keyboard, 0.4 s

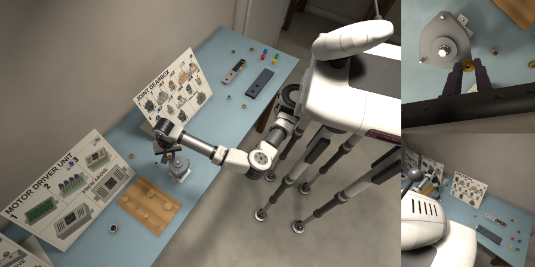R -145 998 504, -2 100 0, -98 -2 -22, 22. Base. Camera 1968, -1 85 53, 100 1 0

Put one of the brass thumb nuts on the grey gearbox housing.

> k1 e45 x10
